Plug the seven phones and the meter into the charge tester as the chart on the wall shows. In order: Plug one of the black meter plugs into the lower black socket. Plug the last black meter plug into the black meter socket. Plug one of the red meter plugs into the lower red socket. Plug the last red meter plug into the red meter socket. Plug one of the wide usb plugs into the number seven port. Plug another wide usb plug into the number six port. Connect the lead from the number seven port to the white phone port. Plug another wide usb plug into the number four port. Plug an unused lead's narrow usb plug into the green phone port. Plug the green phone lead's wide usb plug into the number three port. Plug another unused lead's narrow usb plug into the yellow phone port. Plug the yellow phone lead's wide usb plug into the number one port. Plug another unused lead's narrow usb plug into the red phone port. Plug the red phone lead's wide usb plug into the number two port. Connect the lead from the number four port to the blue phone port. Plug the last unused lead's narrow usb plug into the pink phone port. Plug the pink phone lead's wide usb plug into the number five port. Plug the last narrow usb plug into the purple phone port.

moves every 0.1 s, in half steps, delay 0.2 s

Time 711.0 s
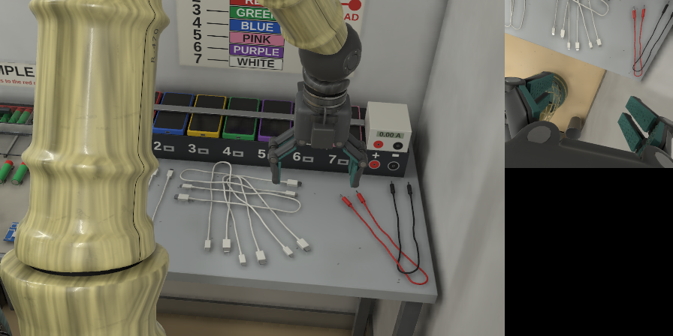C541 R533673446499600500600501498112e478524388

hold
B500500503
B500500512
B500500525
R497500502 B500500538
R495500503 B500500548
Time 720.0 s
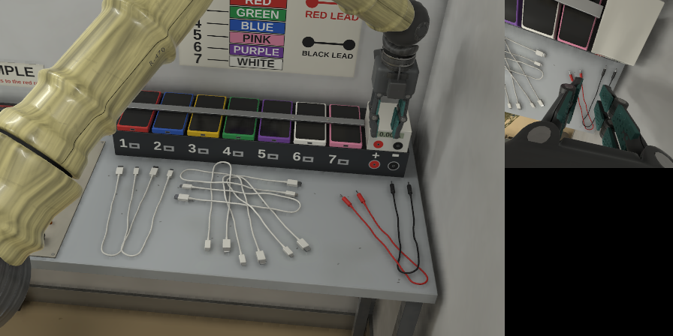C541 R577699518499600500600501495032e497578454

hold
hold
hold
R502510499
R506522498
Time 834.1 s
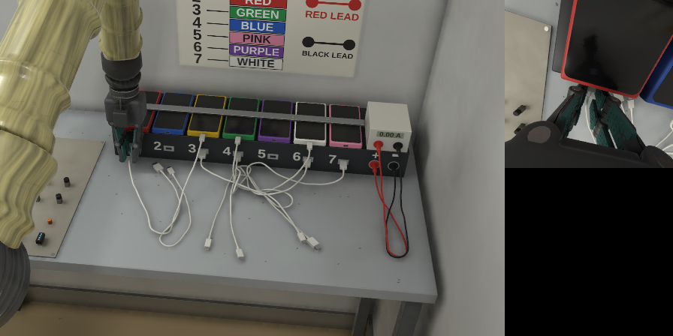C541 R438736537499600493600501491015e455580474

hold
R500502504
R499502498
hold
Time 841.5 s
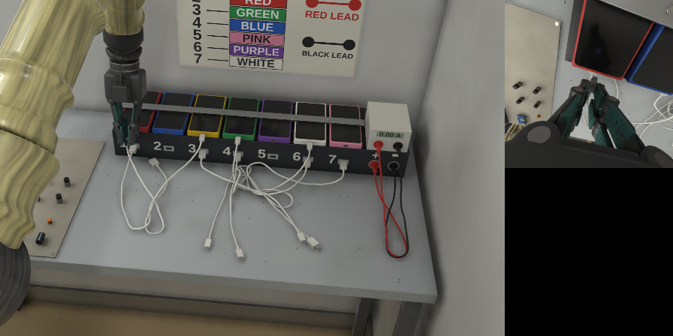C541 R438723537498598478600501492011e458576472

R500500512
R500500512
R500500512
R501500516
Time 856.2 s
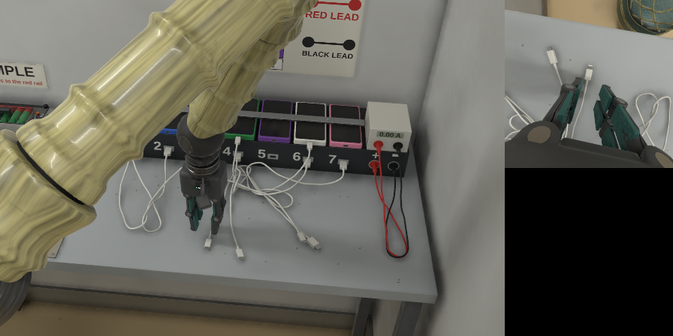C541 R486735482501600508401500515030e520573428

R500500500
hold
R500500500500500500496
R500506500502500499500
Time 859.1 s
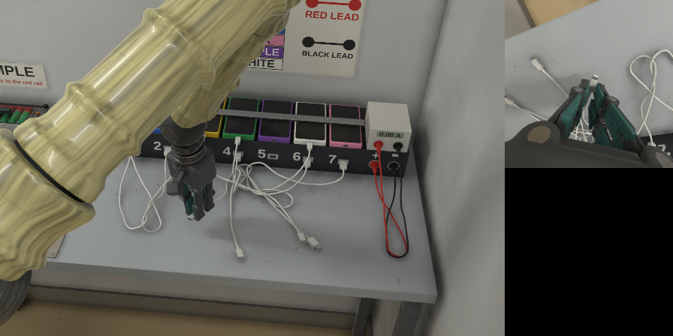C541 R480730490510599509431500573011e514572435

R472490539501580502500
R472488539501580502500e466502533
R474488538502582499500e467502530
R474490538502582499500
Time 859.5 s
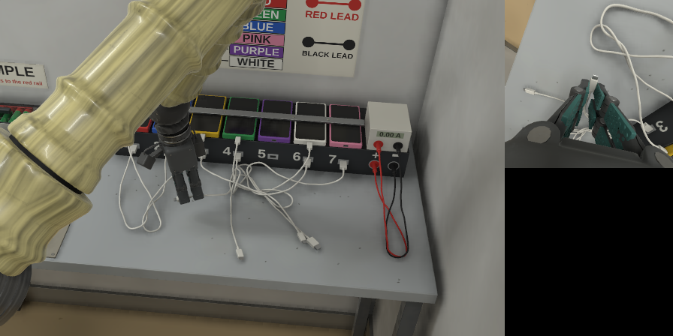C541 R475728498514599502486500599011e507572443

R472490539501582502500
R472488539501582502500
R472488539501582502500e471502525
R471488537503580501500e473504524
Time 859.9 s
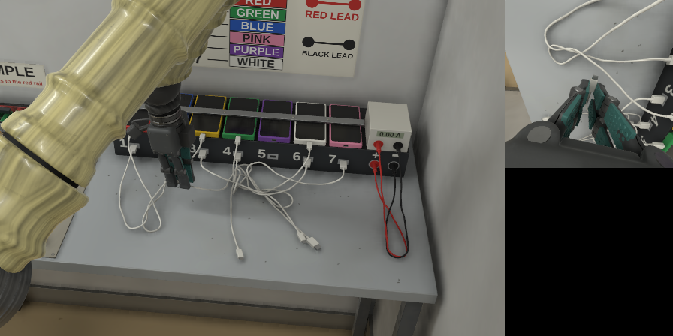C541 R469726507512599494547500588011e499572449

R472490539503580501500e472502523
R472490539501582502500e469500522
R474490538501578502500e470500519
R477490538503572501500e471500518
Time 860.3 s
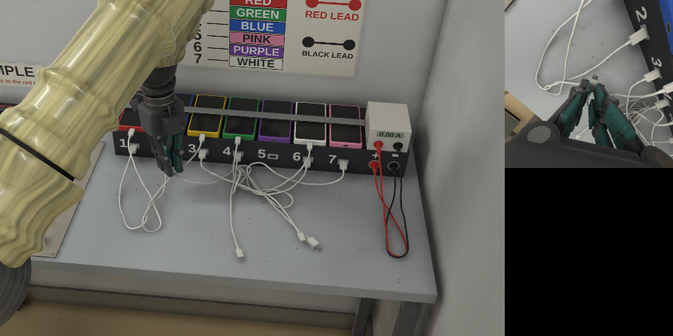C541 R463723515506599489589500546011e492572454

R482492542502558499500e476506518
R487496543500540500500e481512519
R494502544501522502500
R501502542
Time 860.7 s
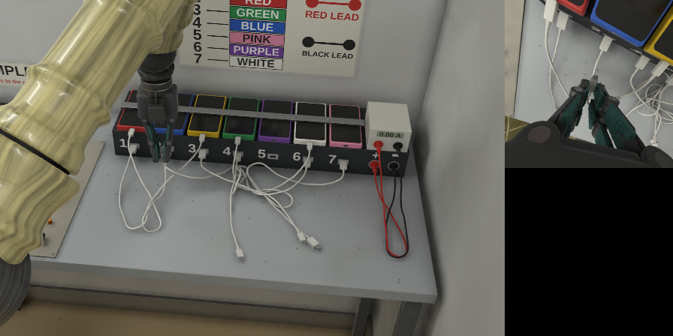C541 R458722524500599488600500498011e487574458

R503504536
R502506525
R500506514
R500504507
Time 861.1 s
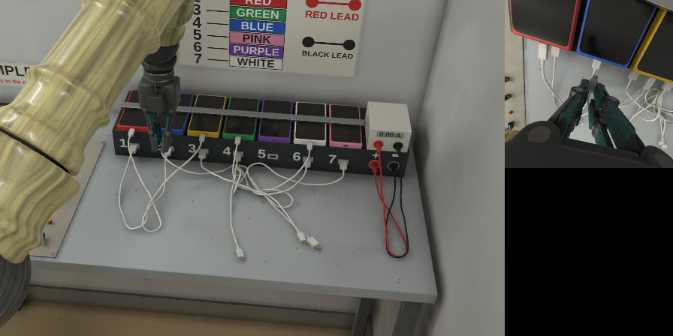C541 R458723532498599488600501492011e486578461

hold
R500500500
R500500500
hold
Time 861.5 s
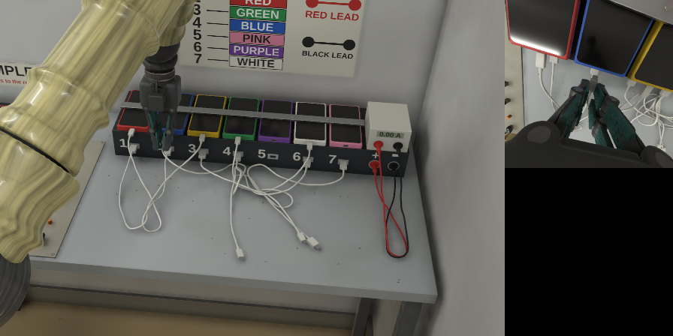C541 R458723534498599488600501492011e486579462

R500500500498502497500
R499496503495502489500
R498494508493502481500
R496496512494502483500
R497498511495500489500
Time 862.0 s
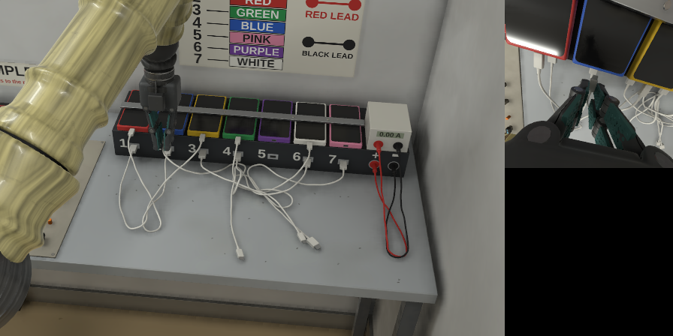C541 R459723534503599486600496491011e479578465

R502500511
R502500511
R500500512
R500500514
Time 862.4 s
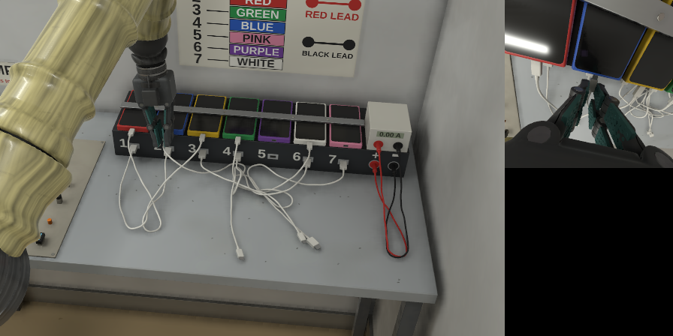C541 R458723536510598483599488491011e474578467

R501500516
R502502518
R503502519
R502502518e506504498
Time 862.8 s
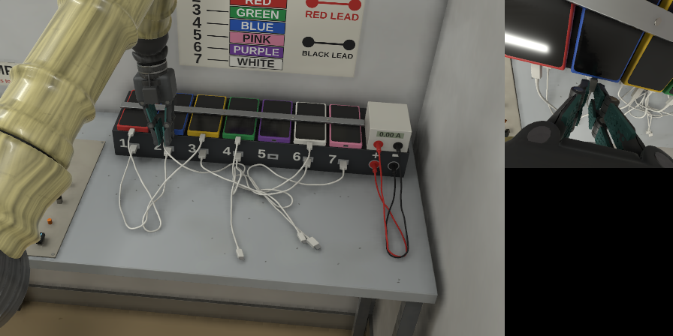C541 R458723537510598481599488491011e474580468

R502502511
R502502506
R500500504
hold
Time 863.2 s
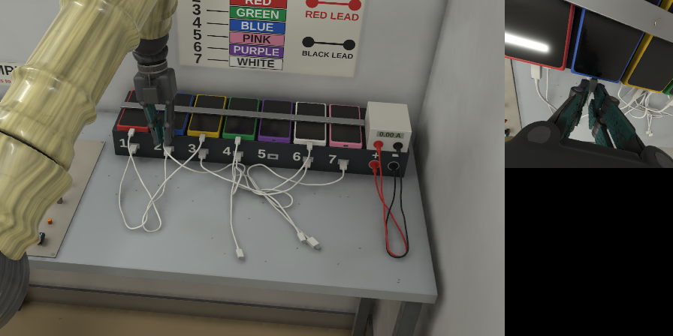C541 R458723537510598482599488491011e475580467

hold
R500500496
R499500487
R498500485503500501500
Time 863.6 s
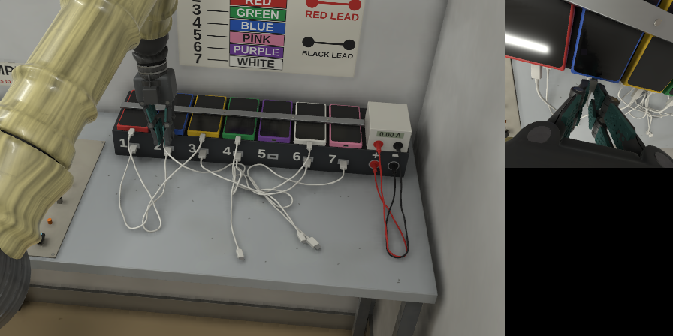C541 R458723537510598483599489491011e475579467

hold
R500500500503500501500
hold
hold
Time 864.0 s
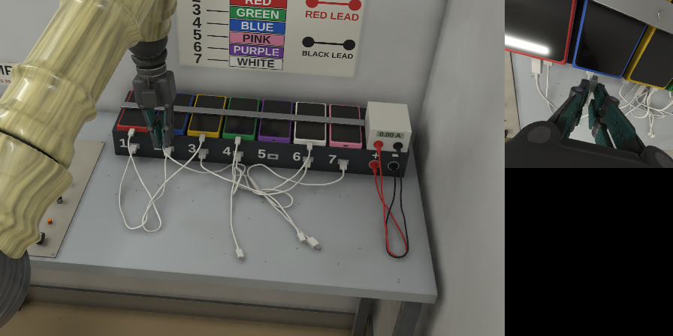C541 R458723535510598485599489491011e475577466

hold
hold
R499500503498498501500
R500500504497498502500
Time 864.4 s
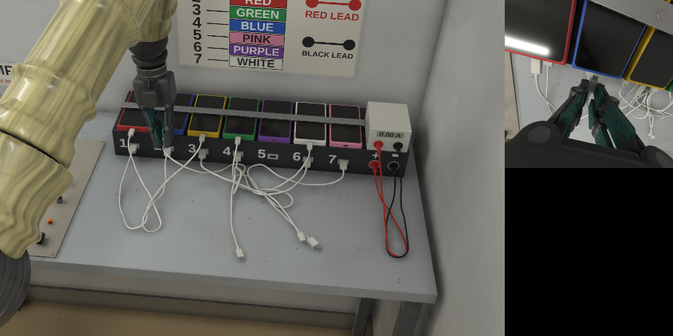C541 R458723535510598485599489491011e475577466

R500500507
R501500509
hold
hold
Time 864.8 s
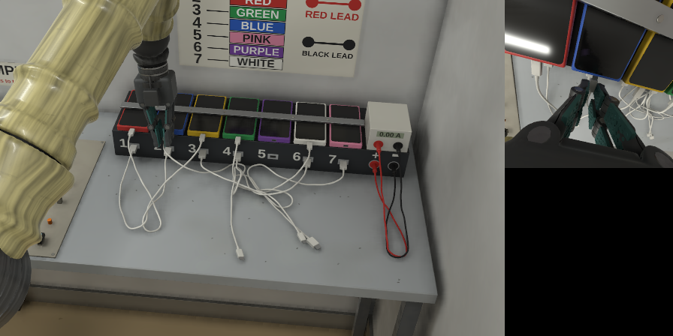C541 R458723536509598483599490492011e476579466

R499500503
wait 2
R499500506
R500500507
R499500510
R500500514
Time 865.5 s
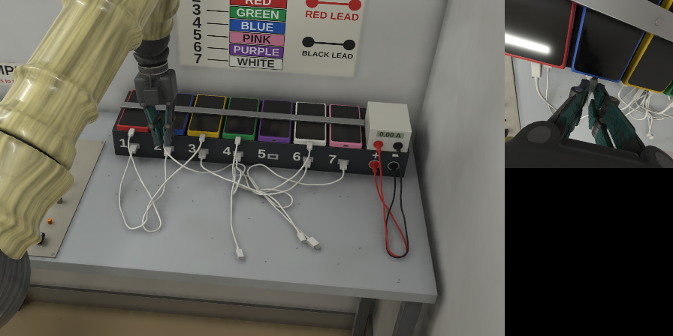C541 R458723537509598483599490492011e476579467

R501500516503500501500
R502500518
hold
hold
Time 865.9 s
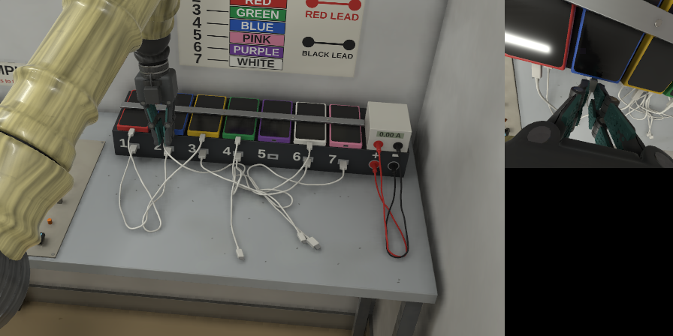C541 R458723537508598482599490492011e476580467

R500502512
R499502506
R500500504
R499500506
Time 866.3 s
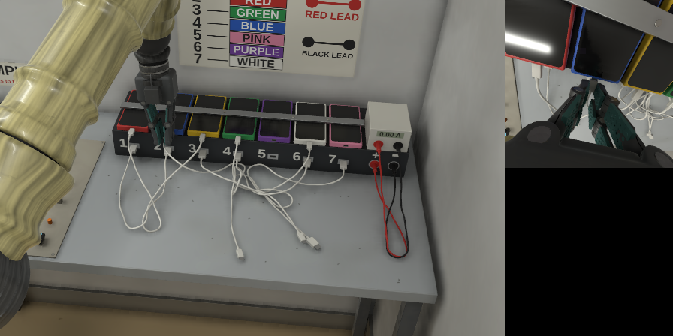C541 R458723537508598483599490492011e476579467

R499500506
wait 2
R500500496
R499500487
R499500487
R498502494502500499500
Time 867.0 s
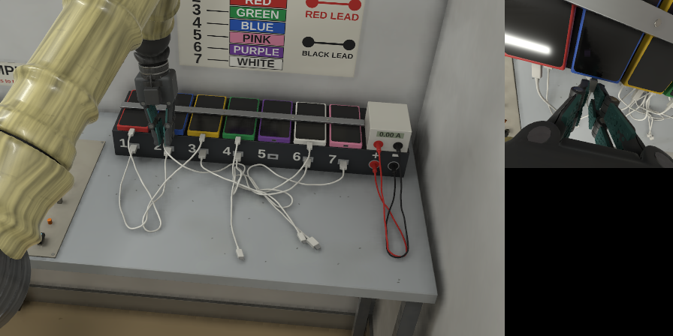C541 R458723537508598484599490492011e476578466

hold
hold
hold
hold
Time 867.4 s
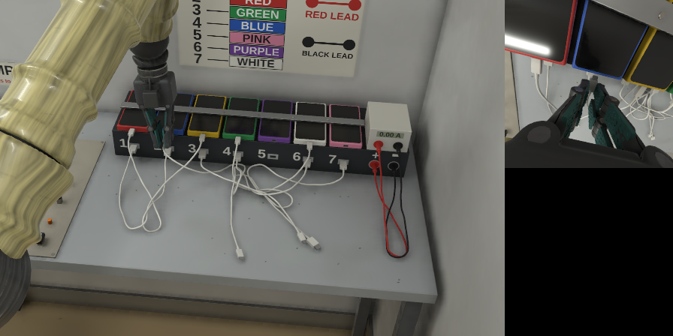C541 R458723535509598485599490492011e476577466

hold
R501500502499500506500
R504500502499500510500
R504500502499502510500
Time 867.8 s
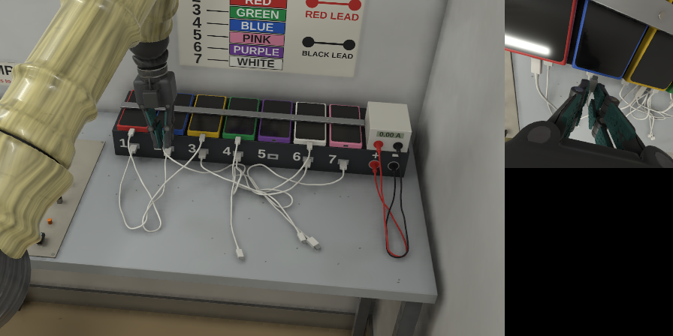C541 R458723535508598485599490492011e477578466

R501500502
R499500506
R498500508
R500500507
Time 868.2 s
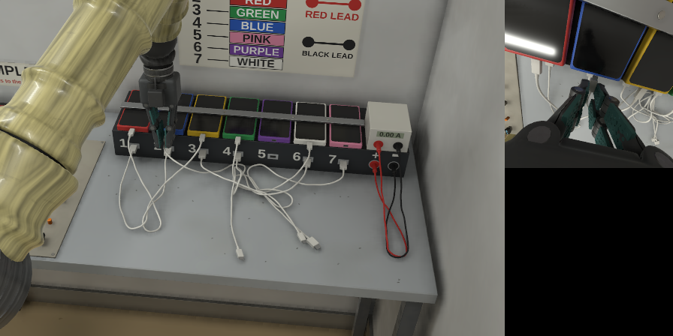C541 R459723536503599484600496491011e481580465

hold
R500500504
hold
hold
